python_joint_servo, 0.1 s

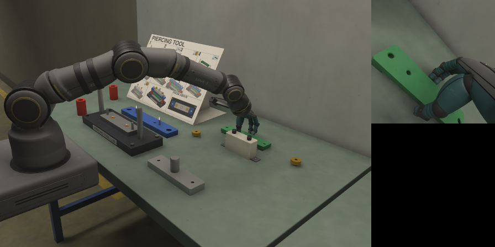R joints 30 61 14 55 7 32 -33, 662 -195 17, 0 0 -100, 100 2 0, 52, tips 13 7 105, 20 72 106, 6 71 105. Torso joints 544. Base. Camera -156 -845 500, 59 70 -40, 77 -64 2
arm.servo_j([0.526, 1.067, 0.253, 0.955, 0.131, 0.553, -0.578])
arm.gripper.move(0.052)
arm.move_thumb(0.013, 0.007, 0.105)
arm.move_index(0.020, 0.072, 0.106)
arm.move_middle(0.006, 0.071, 0.105)
torso.move(0.544)
base.move(0.000, 0.000, 0.000)

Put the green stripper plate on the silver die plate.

arm.gripper.move(0.044)
arm.move_thumb(0.013, 0.011, 0.105)
arm.move_index(0.020, 0.068, 0.106)
arm.move_middle(0.006, 0.066, 0.105)
